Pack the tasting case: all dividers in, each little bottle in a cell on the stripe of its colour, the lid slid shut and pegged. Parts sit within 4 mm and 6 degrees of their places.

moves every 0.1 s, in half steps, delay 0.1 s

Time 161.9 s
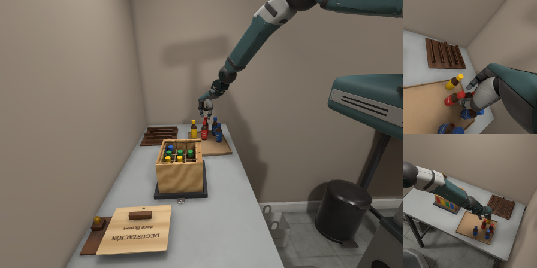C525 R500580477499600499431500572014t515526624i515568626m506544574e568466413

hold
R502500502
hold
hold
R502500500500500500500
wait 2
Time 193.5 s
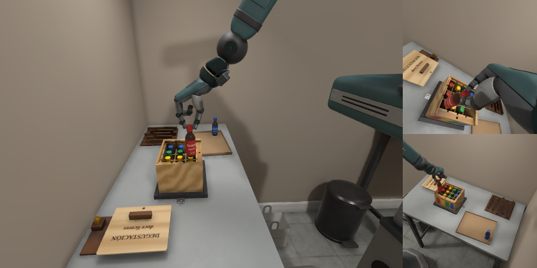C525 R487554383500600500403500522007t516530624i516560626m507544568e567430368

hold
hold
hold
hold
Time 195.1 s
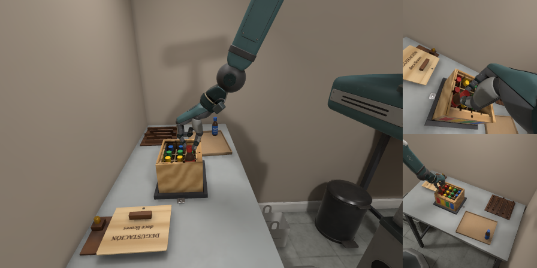C525 R486572382496600492406499534007t516530624i516560626m507544568e558442370

R505528510467550518500
R505530508467548522500
R506532506468544526500
R506532506472538524500
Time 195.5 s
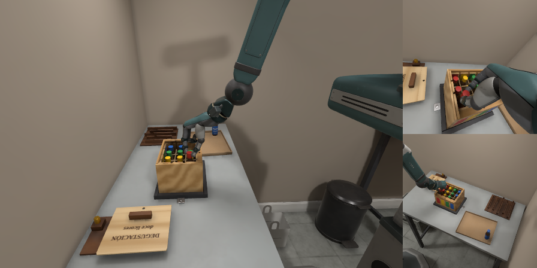C525 R487578383476593473424499565007t516531624i516560626m507544568e555447373

R506530504483524517500
R502526502494510508500t500504500i501495499
R500520502t500501500i500498500
R500512502500500500500t500499500i500501500
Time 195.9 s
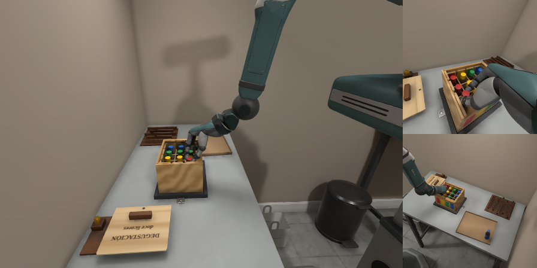C525 R487583384462587467434500575007t516530625i516560626m507544568e551454375

Rt500497499i499503499
Rt500496499i499505499
Rt500496500
hold
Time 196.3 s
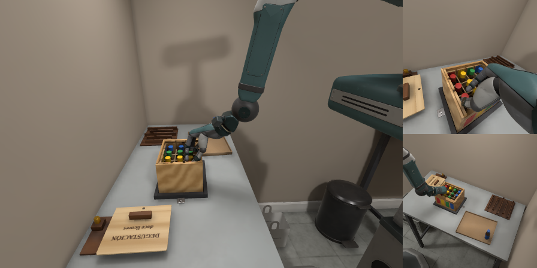C525 R487584384463587467434500575011t515527624i515563626m507544568e551456375

R502498500
R502484498t500497500
R502470504t501495500i500504500m500500502
R510474533504502498500t501494500i500503500
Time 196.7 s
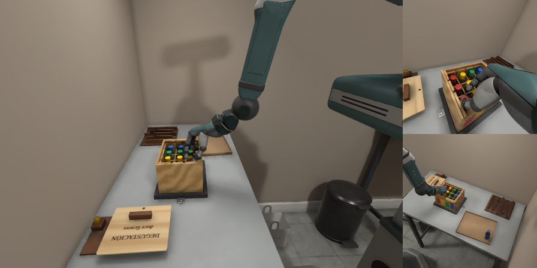C525 R487583384463587467434500575013t513527624i515565626m507544568e551455375

R520478565508506495500m500500502
R528482594511506491500t501499501m500500502
R529488614513508489500t500504501m500500502
R530490624515508487500t499505500i500499500m500500502
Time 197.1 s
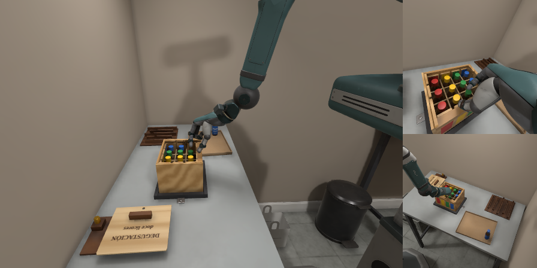C525 R491579399465590474437498577020t516522625i515568626m507544571e555450381

R534488628515506487500m500500502
R536486628513506487500m500500502
R536490628513506487500
R534494630513504485500m499500502
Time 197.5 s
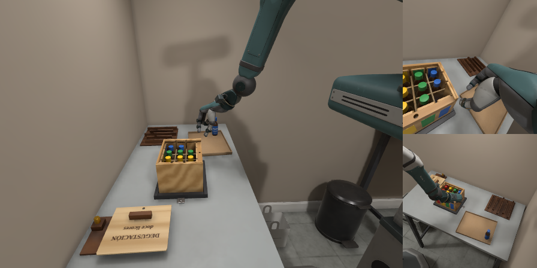C525 R498576426473595484440496580015t515526624i515568626m507544573e562449392

R536498628511502485500
R536502628511502485500m500500501
R536508628509502485500
R534510630509502487500
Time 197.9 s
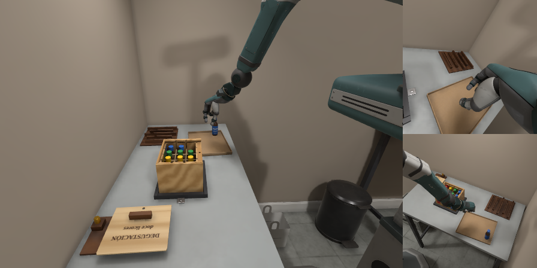C525 R504577449483598492441496581014t515526624i515568626m506544574e568451403

R536510628509500487500
R536508626509498485500
R535508620507496484500
R526508596505498488500
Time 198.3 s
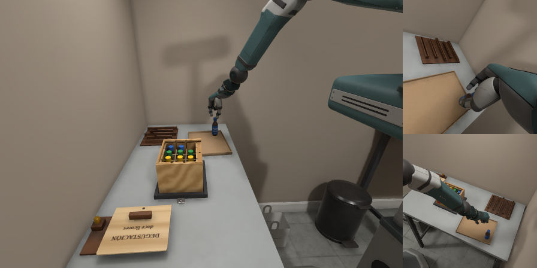C525 R512579479495600498440499580014t515526624i515568626m507544574e573460414

R520506565504498494500
R512502535
R507498516502500498500
hold
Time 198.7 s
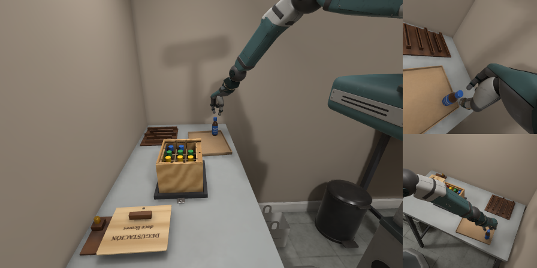C525 R515580491500600500439500579014t515526624i515568626m507544574e575467420

R500500502
hold
hold
hold
R490516499500498500500
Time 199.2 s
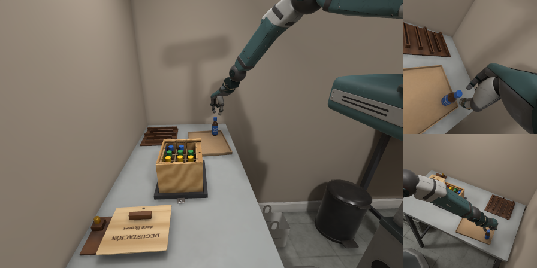C525 R516580492500600500439500579014t515526624i515568626m507544574e576468420

R482530499
R486534499
R496524500t500505500i500494500
R500516500
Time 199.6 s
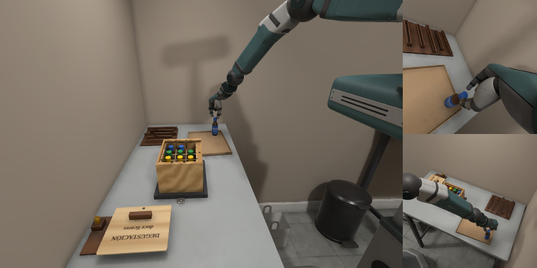C525 R513585492500600500438500579014t515526624i515568626m507544574e574473420

R500510500i500494500
R500506500t500504500i501493500
Rt500501500i500497499
Rt501504499i501495498m500500498
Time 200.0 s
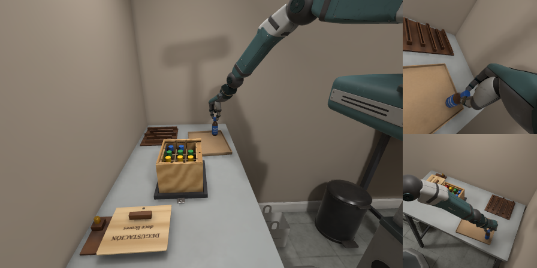C525 R513587492500600500438500579007t515530625i515561626m507544574e574475421

Ri501496498m500500497
R500498500t501507499i501494499m500500497
R500482500t500506499m500500497
R500468498
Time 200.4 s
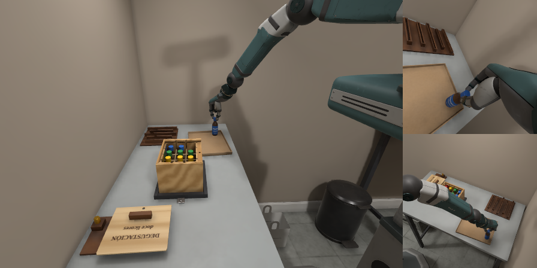C525 R513587492500600500438500579007t515531624i516561626m507544572e574475421

R498474492500498500500m500500497
R495486484
R488480467500496500500
R481464451500492500500
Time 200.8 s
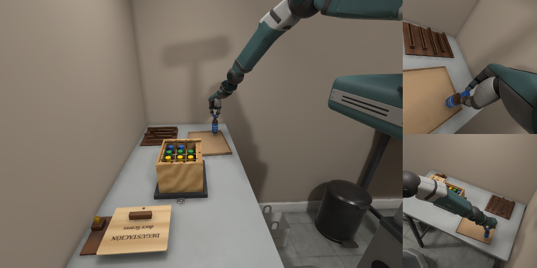C525 R513583490500600500438500578007t515531625i516561626m507544569e574470419

R476448430500488500500
R471438414500486500500
R468434404500486500500
R464434400498484500500
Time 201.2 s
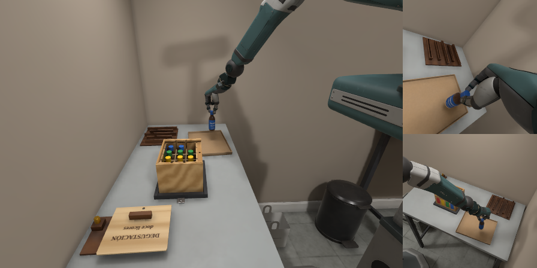C525 R507571474500600501431499572007t515531625i516561626m507544568e572458412

R462434395498482500500
R463438391498482500500
R461448389498480500500
R459460387498480500500
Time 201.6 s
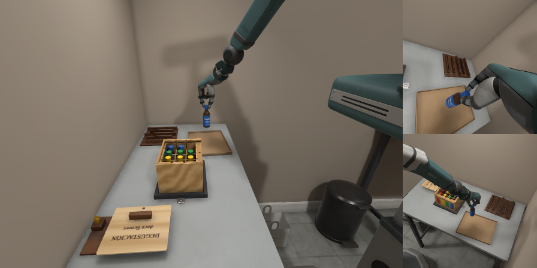C525 R500558452500600500422499563007t515531625i516561626m507544568e572443400

R457476383498478500500
R459488381498478500500
R461496387498478500500
R464498398500480500500
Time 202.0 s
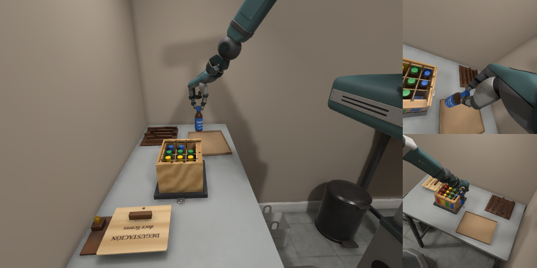C525 R492554429500600500414500550006t515531625i516561626m507544568e570436389

R469498416500484500500
R476500434498488500500
R485500457498492500500
R491500475
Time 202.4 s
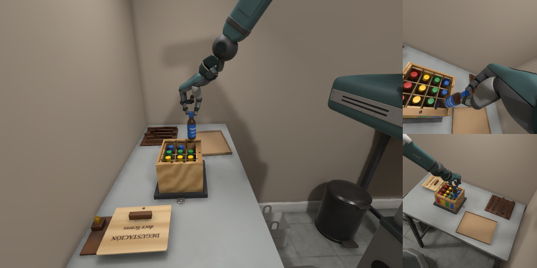C525 R486554413500600500409500540007t515531625i516561626m507544568e567435381

R497498488
hold
hold
hold
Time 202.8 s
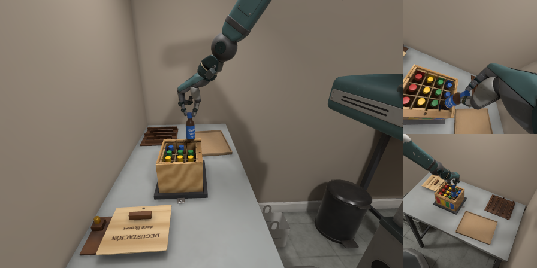C525 R485554411500600500408500540007t515531625i516561626m507544568e567435380

hold
hold
hold
R500516502
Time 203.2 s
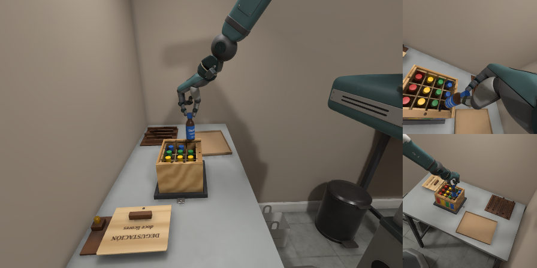C525 R485554411500600500408500540007t515531625i516561626m507544568e567435380

R502534504t502505498
R502548506
R502552506
R502552504
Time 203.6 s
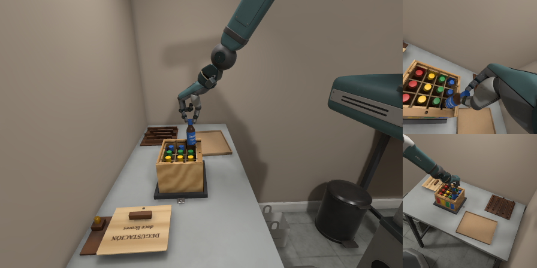C525 R485560411500600500408500540007t516531624i516560626m507544568e564438381

R502550502
R500548500
R498548496
R496550496
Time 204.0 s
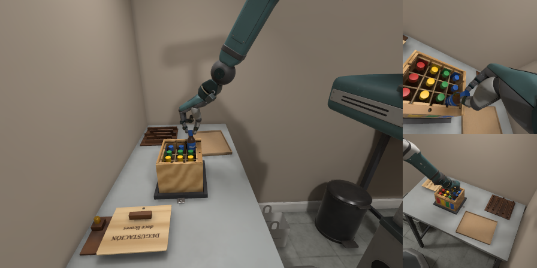C525 R485572412500600500408500540007t516530624i516560626m507544568e559446384

R498548498
R498536500
R500522500t500504500i501496499
R502512500t500501500i500499500
